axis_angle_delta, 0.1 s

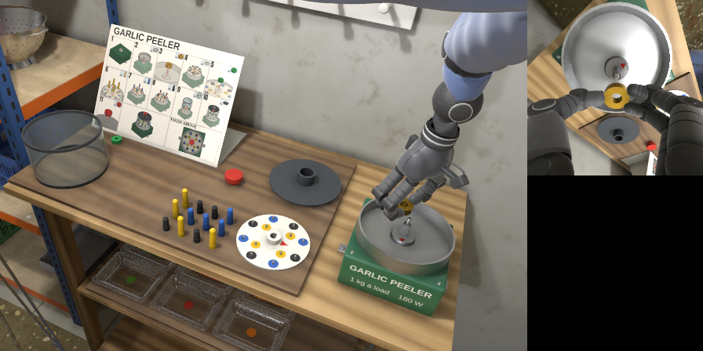R 806 -455 161, 3 10 -99, -96 26 0, 30, tips 0 -27 158, 15 26 159, -15 24 159. Camera 114 -702 752, 57 53 -63, 72 -69 7

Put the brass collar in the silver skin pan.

position: -0.1 -0.3 0.0; gripper: 1.5; thumb: 0.0 0.4 -0.1; index: 0.0 -0.4 -0.1; middle: 0.0 -0.3 -0.1
